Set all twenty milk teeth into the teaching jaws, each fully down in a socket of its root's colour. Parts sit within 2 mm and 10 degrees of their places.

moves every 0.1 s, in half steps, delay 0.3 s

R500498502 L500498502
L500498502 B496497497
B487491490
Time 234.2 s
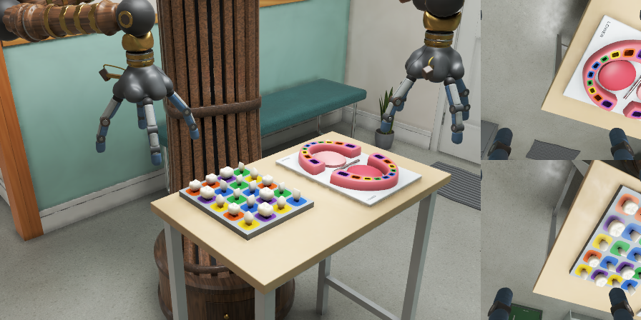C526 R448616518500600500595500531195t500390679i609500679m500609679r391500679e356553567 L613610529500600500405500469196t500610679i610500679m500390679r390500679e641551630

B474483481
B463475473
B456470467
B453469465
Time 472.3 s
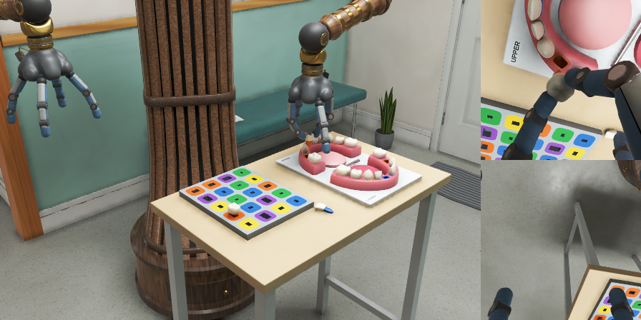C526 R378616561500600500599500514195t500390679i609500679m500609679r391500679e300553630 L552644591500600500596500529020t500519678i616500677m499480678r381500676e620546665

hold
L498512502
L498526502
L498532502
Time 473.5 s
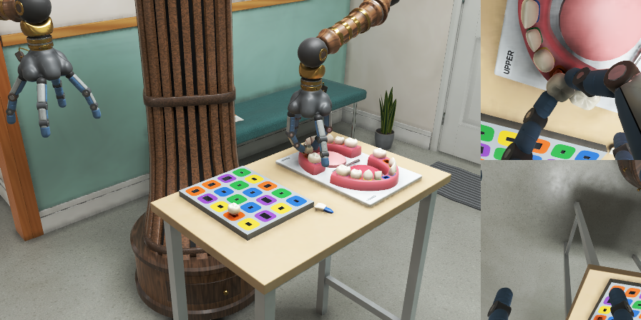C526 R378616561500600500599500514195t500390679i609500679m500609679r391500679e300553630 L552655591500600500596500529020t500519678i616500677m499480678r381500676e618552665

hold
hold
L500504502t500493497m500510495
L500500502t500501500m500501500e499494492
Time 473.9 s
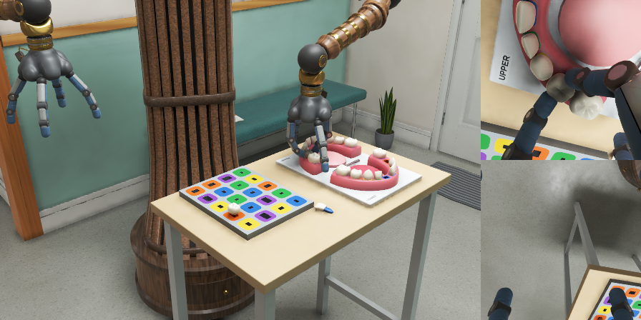C526 R378616561500600500599500514195t500390679i609500679m500609679r391500679e300553630 L552658590500600500596500529020t500519678i616500677m500480678r381500676e618554664

L500494502m500499500
L498484500t500501500m500499500
L493466493500498500500t500501499m500498499
L484454482500494500500t500502499
L465460460500490500500t500502500i507500497m500497500r494500497
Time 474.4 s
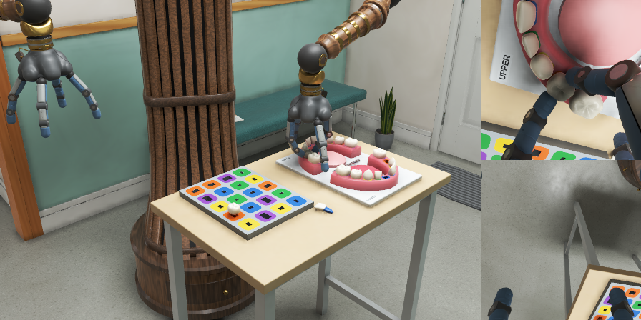C526 R378616561500600500599500514195t500390679i609500679m500609679r391500679e300553630 L552657590500600500596500529023t500522679i616500677m500479679r381500676e618552664

L448472438500490500500t500502501i516500491m500497501r485500491
L440484425500490500500i517500490r484500490
L440492421500488500500i516500490r485500490e448510410
L438496423500488500500t500501500i513500491r486500489e445512414
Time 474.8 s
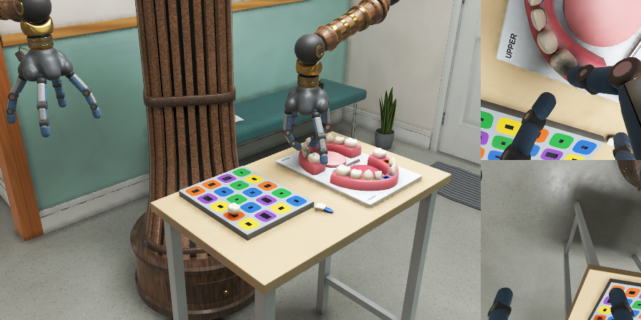C526 R378616561500600500599500514195t500390679i609500679m500609679r391500679e300553630 L548650585500600500594500533026t500523678i617500676m500477678r380500676e616551659

L438498425498488500500i510500492r489500491e441512419
L440498427498488500500i508500494
L440498427498490500500i505500496
L440498425498490500500i503500498
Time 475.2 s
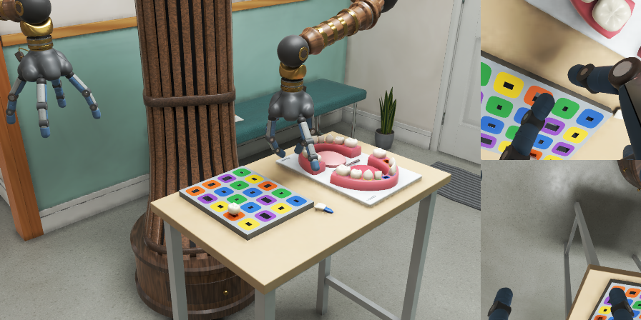C526 R378616561500600500599500514195t500390679i609500679m500609679r391500679e300553630 L533648566500600501591500542030t500525679i639500663m500476679r359500662e603553635

L440500423498488500500
L440500423496488500500i502500498e425502433
L440498425496490500500i501500499
L442498425498488498500
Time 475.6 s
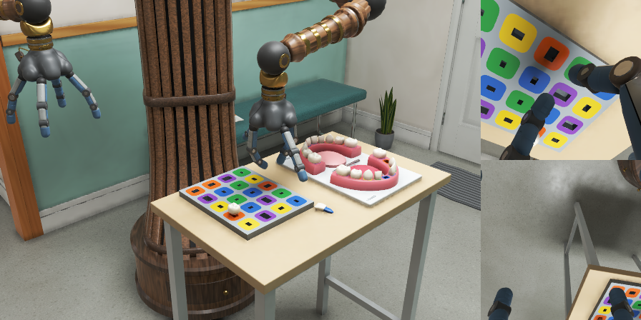C526 R378616561500600500599500514195t500390679i609500679m500609679r391500679e300553630 L519648548500600501587500550030t500525679i645500659m500475679r355500658e588556620

L442502427498488498500i502500498
L447510432496490500500
L454516441496490500500e423508463
L471520461498490500500e440508475
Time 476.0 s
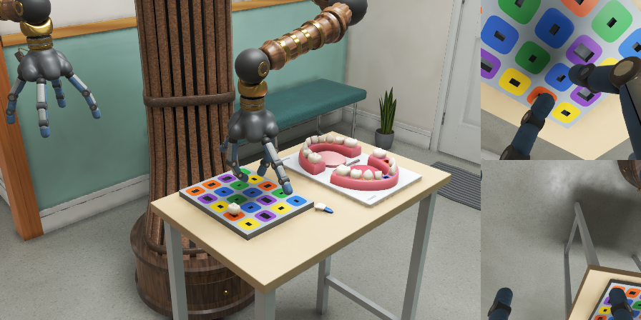C526 R378616561500600500599500514195t500390679i609500679m500609679r391500679e300553630 L507648533500600501582499557030t500525679i644500659m500475679r355500658e575556610

L485520480498492500500e460510485
L497514492
hold
hold
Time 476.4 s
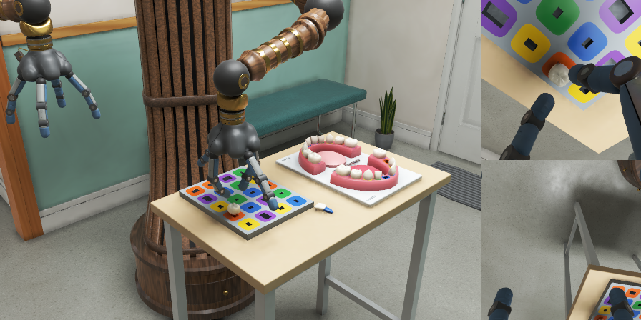C526 R377616561500600500599500514195t500390679i609500679m500609679r391500679e300553630 L497652520500600501577499564030t500525679i644500659m500475679r355500658e557558601

L502498504498500500500
hold
L502502502
L504518500
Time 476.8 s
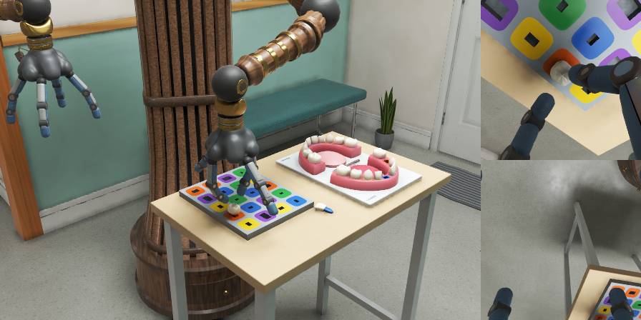C526 R378616561500600500599500514195t500390679i609500679m500609679r391500679e300553630 L496653519500600500576500564030t500525679i644500659m500475679r355500658e557558601

L504534500
L502536502
L502526502
L502512504
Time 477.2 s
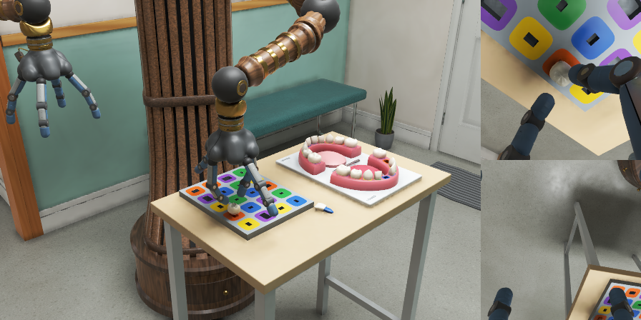C526 R378616561500600500599500514195t500390679i609500679m500609679r391500679e300553630 L497655519500600500576500564030t500525679i644500659m500475679r355500658e557559601

hold
hold
L500498502
L500500502t500498500i502500498m500502500
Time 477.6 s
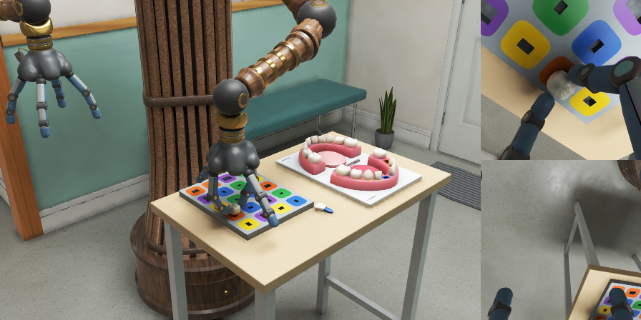C526 R378616561500600500599500514195t500390679i609500679m500609679r391500679e300553630 L497661518500600500576500564030t500525679i644500659m500475679r355500658e555563601

Lt500495500m500505500
L502502502
Lt500495500m500505500
Lt500499499m500501499
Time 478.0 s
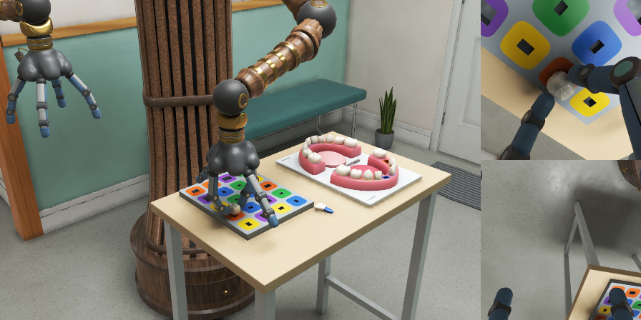C526 R378616561500600500599500514195t500390679i609500679m500609679r391500679e300553630 L497662518500600500576500565029t500524679i644500659m500476679r355500658e555563601

Lt500495497i501500499m500509495r502500502
L500498502t500490494i497500503m500516491r508500506
L500490502t500486492i493500506m500520488
L502476504i491500507m500519489r508500506
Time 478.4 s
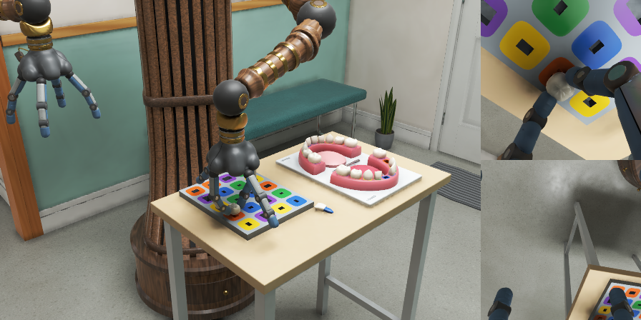C526 R378616561500600500599500514195t500390679i609500679m500609679r391500679e300553630 L497662518500600500576500565023t500521679i644500660m500479679r355500658e555563601

L502454504500502500500i491500507r508500506e508476497
L507436505500504500500t500487493i493500505r508500505e513466494
L528424515500506500500i495500503r508500505e537462505
L552426530500508500500i497500502r508500505e561464519
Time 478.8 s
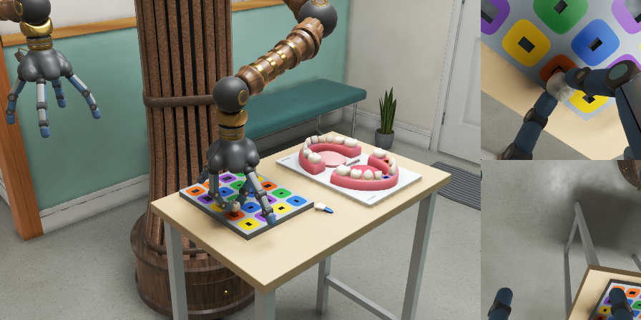C526 R378616561500600500599500514195t500390679i609500679m500609679r391500679e300553630 L497659518500600500577500564020t500520678i636500666m500481678r363500665e556562601

L576444543500508500500i496500502r508500505e577472533
L591468551502510502500i495500503r509500505e580484542
L597486552502510502500r509500504
L599496552502508500500i495500503r507500503
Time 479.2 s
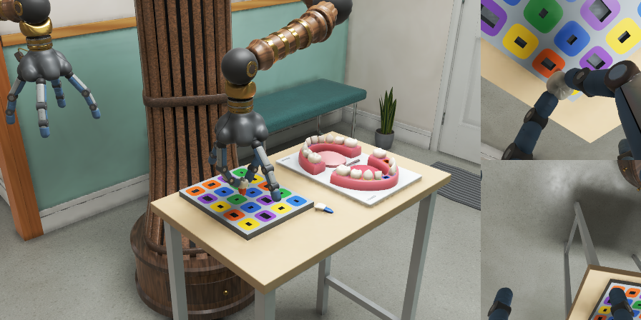C526 R378616561500600500599500514195t500390679i609500679m500609679r391500679e300553630 L504643523500600499580500560018t500519678i630500670m499481677r373500671e566554603

L600498554502508500500e570496556
L598498554502508500500e566494558
L598498554502508500500e562498563
L598500554502508500500e558496563
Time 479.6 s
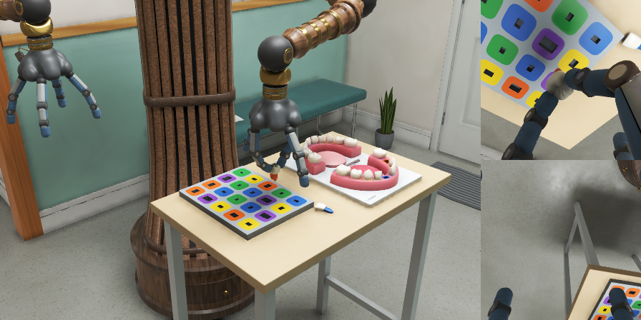C526 R378616561500600500599500514195t500390679i609500679m500609679r391500679e300553630 L525640534500600499584500555018t500519678i624500674m499481677r383500676e585552616

L597500552500508500500e554492564
L597500552500508500500e551494566
L595500553502508500500e547494569
L595498553502510500500e540494565
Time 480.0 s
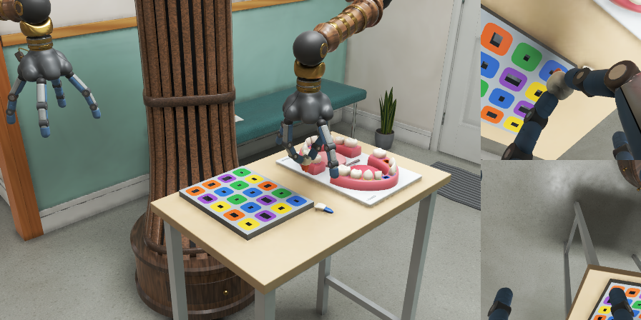C526 R378616561500600500599500514195t500390679i609500679m500609679r391500679e300553630 L549640547500600499588500548018t500519678i622500675m499481677r384500676e604549635

L597498552502510500500e539490568
L596498554500508500500e535492566
L596498554500508500500e530494565
L595498553502508500500e526492563
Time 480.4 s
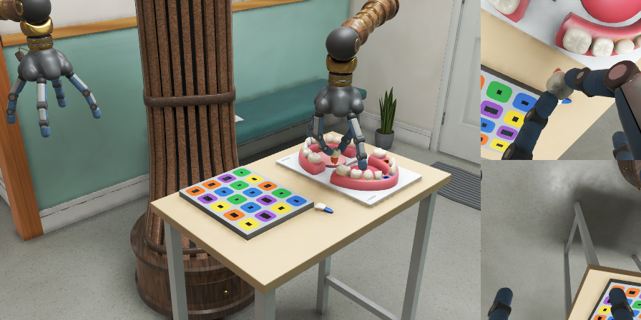C526 R378616561500600500599500514195t500390679i609500679m500609679r391500679e300553630 L571640559500600500591500542018t500519678i622500675m499481677r384500676e614548652

L595500553502508500500e524488563
L593502551500508498500e520492560
L584504546500508498500e515496553
L571506539500508500500e509500539
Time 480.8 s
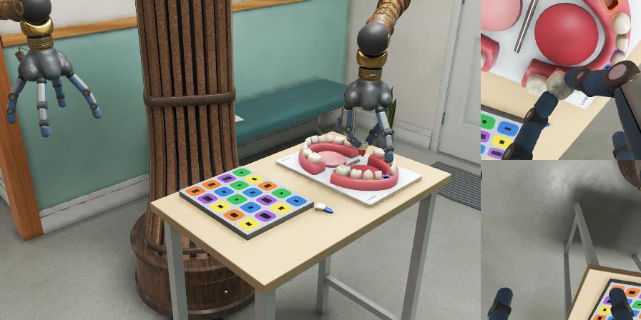C526 R378616561500600500599500514195t500390679i609500679m500609679r391500679e300553630 L589641569499600500593501536018t500519678i622500675m499481677r384500676e619546664

L550510530502506500500e505502526
L531512518502504498500m501517490e501506512
L513508508500502498500e500504502
Le500500498
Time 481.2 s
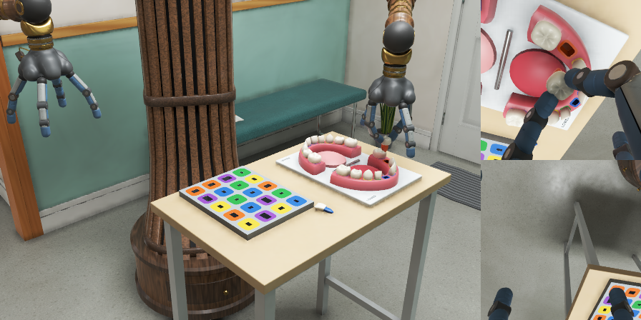C526 R378616561500600500599500514195t500390679i609500679m500609679r391500679e300553630 L608642579499600500595501530018t500519678i622500675m499481677r384500677e623545679

hold
hold
L500498502
hold
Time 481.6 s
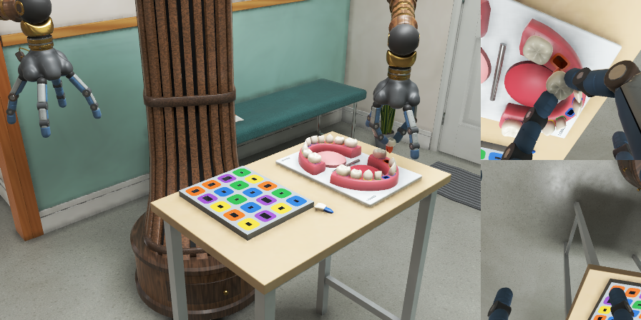C526 R378616561500600500599500514195t500390679i609500679m500609679r391500679e300553630 L610644580500600500596500529018t500519678i622500675m500481677r384500677e624545680

L498504500
L496514500
L498524500
L498528500
L498530502
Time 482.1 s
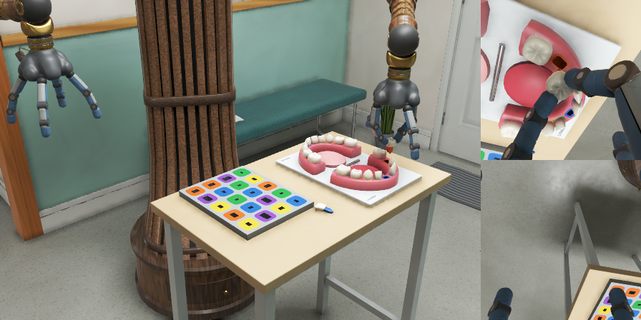C526 R378616561500600500599500514195t500390679i609500679m500609679r391500679e300553630 L610645580500600500596500529018t500519678i622500675m500481677r384500677e623546679

L498526502
L498522502
L498524502e495512491
L498524502e495510491
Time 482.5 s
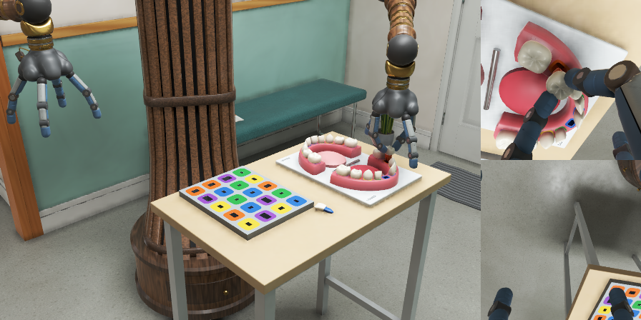C526 R378616561500600500599500514195t500390679i609500679m500609679r391500679e300553630 L610651579500600500596500529018t500519678i622500675m500481677r384500677e623550679

L498526502e495514491
L498524502
Lm499517491
L500506502
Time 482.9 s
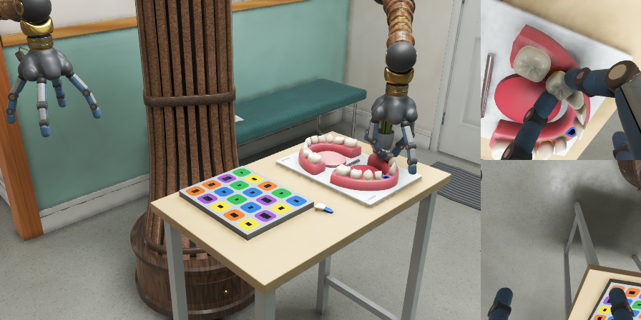C526 R378616561500600500599500514195t500390679i609500679m500609679r391500679e300553630 L609656580500600500596500529018t500519678i622500675m500482677r384500677e622552678

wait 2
L500504502t500494497m500509496
L500500502t500499500m500501500
L500494502t500501500m500499500
L498484500t500502500m500499500
L489468493500494500500t500502499m500498499
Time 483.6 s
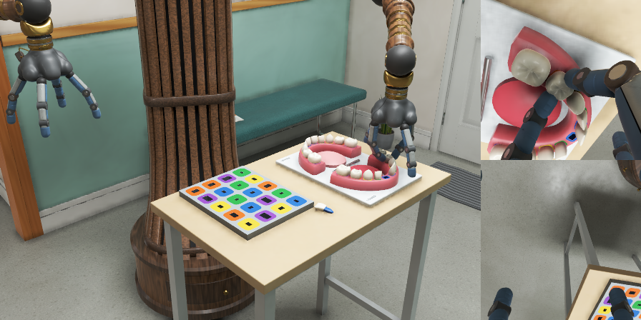C526 R378616561500600500599500514195t500390679i609500679m500609679r391500679e300553630 L609658579500600500596500529019t500519678i622500675m500481678r384500677e622553678

L478454485500488500500
L458458467500484500500t500502500i510500494m500497500r488500494e493486457
L439472449502482502500t500502501i514500491m500497501r483500491e483494432
L430486440502480502500t500502501i513500491m500497501r483500490e476504422
